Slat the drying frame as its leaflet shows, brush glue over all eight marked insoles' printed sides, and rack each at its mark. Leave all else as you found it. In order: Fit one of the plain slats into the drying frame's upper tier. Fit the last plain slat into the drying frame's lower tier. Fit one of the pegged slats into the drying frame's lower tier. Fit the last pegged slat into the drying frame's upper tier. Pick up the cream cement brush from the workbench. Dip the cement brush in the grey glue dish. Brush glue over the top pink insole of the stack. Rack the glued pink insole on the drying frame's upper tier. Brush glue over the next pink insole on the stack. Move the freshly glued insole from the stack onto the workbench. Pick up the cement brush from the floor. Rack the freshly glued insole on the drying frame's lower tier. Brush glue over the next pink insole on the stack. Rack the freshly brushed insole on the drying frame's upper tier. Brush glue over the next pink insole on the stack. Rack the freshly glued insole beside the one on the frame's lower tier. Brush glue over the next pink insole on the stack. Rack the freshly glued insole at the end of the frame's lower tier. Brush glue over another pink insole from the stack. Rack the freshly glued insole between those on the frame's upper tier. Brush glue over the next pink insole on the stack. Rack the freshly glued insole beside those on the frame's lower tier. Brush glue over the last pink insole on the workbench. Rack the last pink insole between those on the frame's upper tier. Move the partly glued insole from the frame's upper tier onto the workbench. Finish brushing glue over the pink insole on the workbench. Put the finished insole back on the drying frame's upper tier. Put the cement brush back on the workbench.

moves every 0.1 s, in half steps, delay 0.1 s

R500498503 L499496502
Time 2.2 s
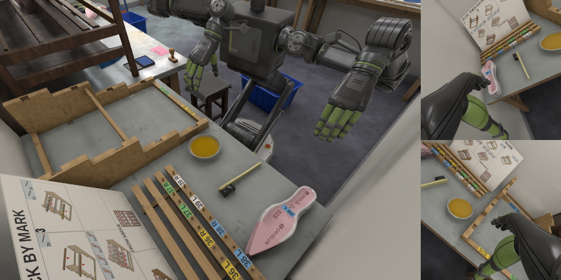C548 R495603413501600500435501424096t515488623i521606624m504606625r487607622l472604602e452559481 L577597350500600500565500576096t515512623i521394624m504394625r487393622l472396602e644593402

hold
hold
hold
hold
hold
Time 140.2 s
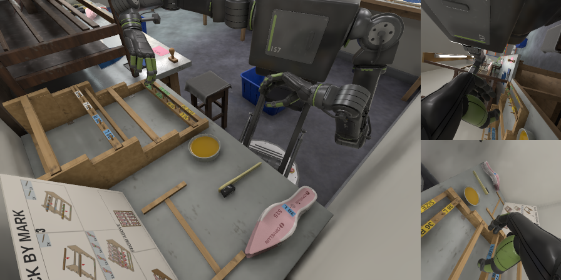C548 R442595408474594478567501426064t515507624i523586625m506586626r490540566l478539559e460559503 L543599382426564518518546413025t515473624i521434625m504433625r488432622l472431609e623633373

hold
B498497503
B493487513
B486474526
B479462538
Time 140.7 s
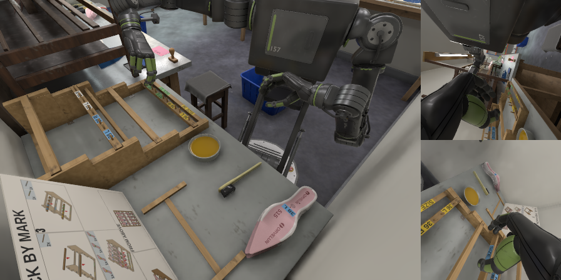C548 R441595406474594478570502428064t515507624i523586625m506586626r490540566l478539559e454559504 L543600384425564516521546414025t515473624i521434625m504433625r488432622l472431609e622633380

B476455544
B476454545
B479461539
L504500493 B485473528
B493488513
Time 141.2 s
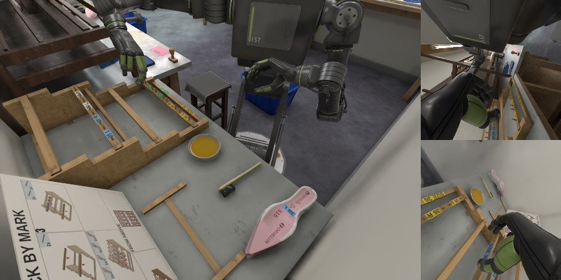C548 R432595410479594473579501439064t515507624i523586625m506586626r490540566l478539559e433559505 L535599403424565504534545417025t515473624i521434625m504433625r488432622l472431609e617634408

hold
hold
hold
hold
hold
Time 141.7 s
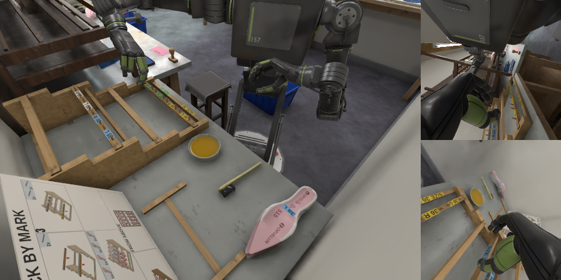C548 R433595407478594474580501440064t515507624i523586625m506586626r490540566l478539559e432559505 L537599401423564504534546418025t515473624i521434625m504433625r488432622l472431609e617633408

hold
hold
hold
hold
hold
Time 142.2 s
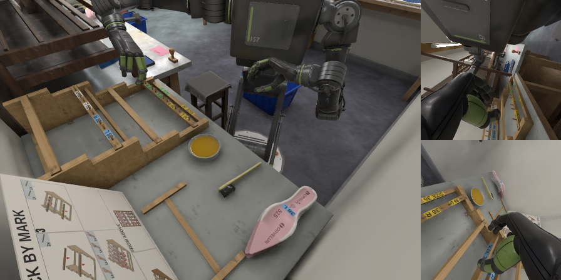C548 R433595408478594473580501440064t515507624i523586625m506586626r490540566l478539559e432559505 L537599401423564504534546418025t515473624i521434625m504433625r488432622l472431609e617633408

R502500501 L502500501
R502510501e500512500 L502510501e498512499
R503526500e500530500 L503526500e498528499
R503540500e500540500 L503540500e500540500
R503544500e500542500 L501544498e500544503
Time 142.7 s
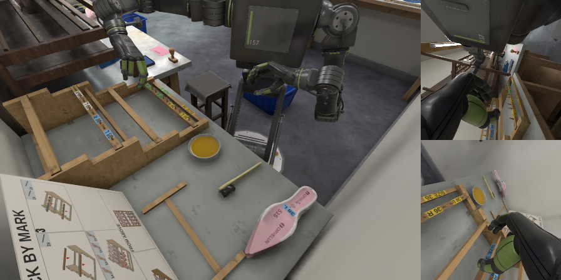C548 R433601408478594473580501440064t515507624i523586625m506586626r490540566l478539559e432565505 L537605402423564504534546418025t515473624i521434625m504433625r488432622l472431609e617639409

R502540501e500542500 L501542498e500542500
R500528500e500538500 L503530500e497536495
R501512498e500522500 L502514501e497520495
hold
L501498498
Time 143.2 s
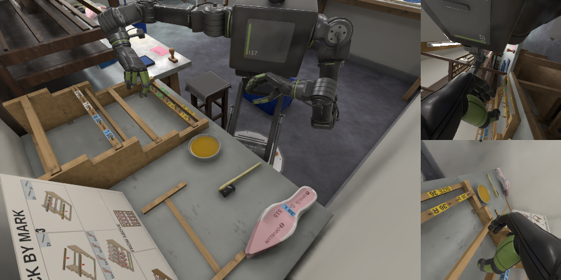C548 R433607408478594473580501440064t515507624i523586625m506586626r490540566l478539559e432572505 L536612402423564504534545418025t515473624i521434625m504433625r488432622l472431609e617646408

R503500500
hold
hold
hold
hold
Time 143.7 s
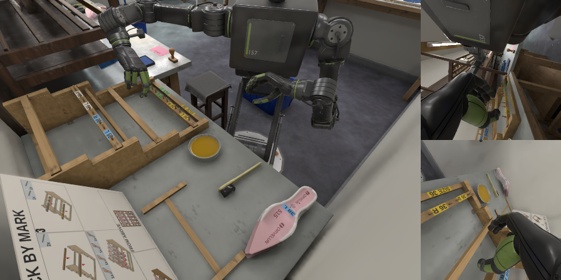C548 R433608408478594473580501440064t515507624i523586625m506586626r490540566l478539559e432572505 L536612401423564504534545418025t515473624i521434625m504433625r488432622l472431609e617646408

L497498495500496500500
L491498489498492499500
L483498483498490499500e501494487
L476496476498486499500e503492481
L471496467497482500500e500490479
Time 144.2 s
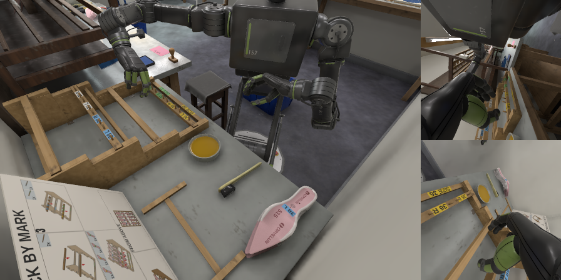C548 R433608408478594473580501440064t515507624i523586625m506586626r490540566l478539559e432572505 L533611398424565497541544420025t515473624i521434625m504433625r488432622l472431609e616645405

L466494463494478500500e498488477
L462492456494474500500e500486473
L458490448492470503500e499484470
L456486441488468505500e499482467
L456480438485468508500e499476465
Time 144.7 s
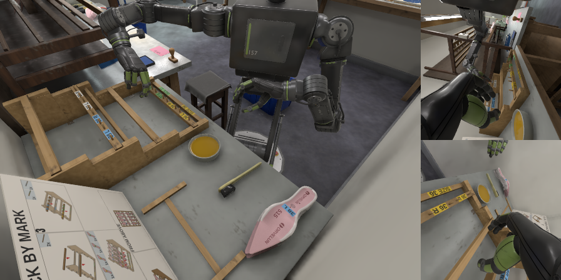C548 R433608408478594473580501440064t515507624i523586625m506586626r490540566l478539559e432572505 L521609384427563474559539430025t515473624i521434625m504433625r488432622l472431609e616641398

L454474434482466511500e502474462
L456468432477466514500e500472460
L459460432471466518500e501468459
L462448435467470522500e503464460
L465440443462474525500e504462459
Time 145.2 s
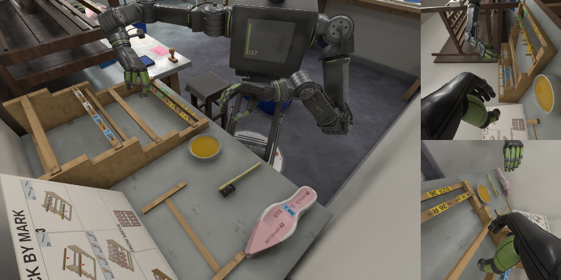C548 R433608408478594473580501440064t515507624i523586625m506586626r490540566l478539559e432572505 L509599364433543440574534442025t515473624i521434625m504433625r488432622l472431609e616632386

L469432454455480527500e504460459
L471426469450486530500e506456460
L474424488445494529500e507452461
L476428509441504528500e507450461
L479438530438514523500e509448463
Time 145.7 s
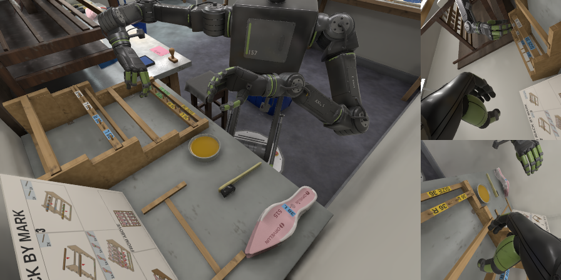C548 R433608408478594474580501440064t515507624i523586625m506586626r490540566l478539559e432572505 L501578357434492425572524434025t515473624i521434625m504433625r488432622l472431609e618619375

L479452551433522519500e506444466
L481470568431528512500e505440467
L481494582426536502500
L484520592423542494500e498430469
L488544593417546486500e489422470
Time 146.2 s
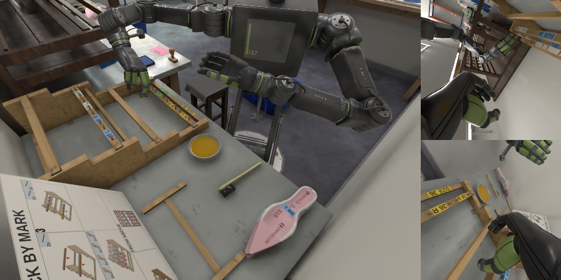C548 R433608408478594473580501440064t515507624i523586625m506586626r490540566l478539559e432572505 L494572379419449470547475415025t515473624i521434625m504433625r488432622l472431609e620603366

L493568590409550476500e481416470
L498582578406552471500e468408472
L505586558406552468500e456400477
L512584535406550468500e447398485
L519578509409546468500
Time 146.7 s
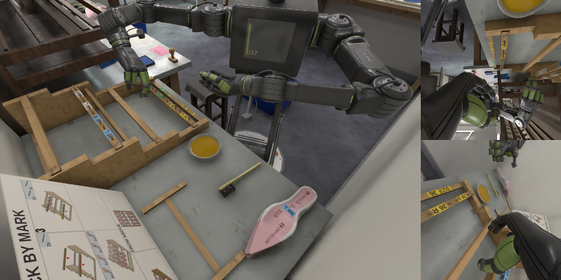C548 R433608408478594474580501440064t515507624i523586625m506586626r490540566l478539559e432572505 L494596399414482547497408460025t515473624i521434625m504433625r488432622l472431609e611579360

L523568483415540466500
L530556460420536464500
L535544438419532462500
L540526421424526460500
L542508409428522461500
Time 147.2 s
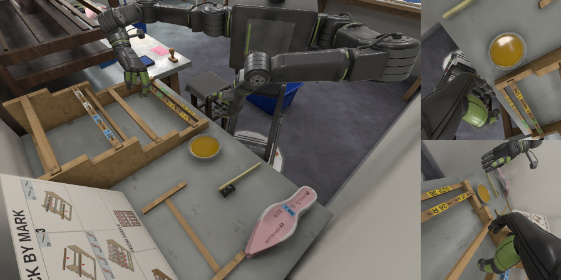C548 R433608408478594474580501440064t515507624i523586625m506586626r490540566l478539559e432572505 L504613385440554558463416540025t515473624i521434625m504433625r488432622l472431609e599554363

L542490406432516462500
L543474405437510463500
L542460412444506464500
L541450419450504467500
L538444429454502471500
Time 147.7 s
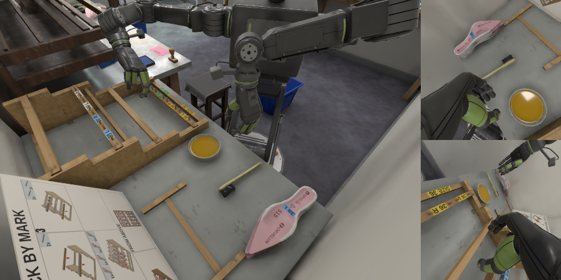C548 R433608408478594474580501440064t515507624i523586625m506586626r490540566l478539559e432572505 L516607358471594519447468579025t515473624i521434625m504433625r488432622l472431609e592535371

L533444441459498474500
L528446453466496478500
L523452464472498483500
L521460473478498486500
L516470482484498491500
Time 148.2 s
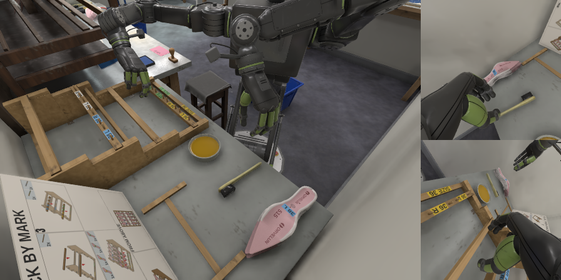C548 R433608408478594474580501440064t515507624i523586625m506586626r490540566l478539559e432572505 L524593344490599488443504582025t515473624i521434625m504433625r488432622l472431609e589526378

L509480489491498495500
L505492497
hold
hold
hold
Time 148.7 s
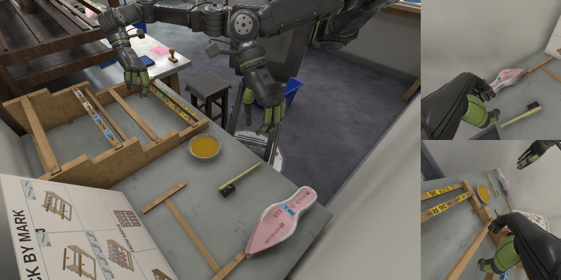C548 R433608408478594474580501440064t515507624i523586625m506586626r490540566l478539559e432572505 L525590342492598484442508581025t515473624i521434625m504433625r488432622l472431609e589525379

hold
L503498503
hold
hold
hold
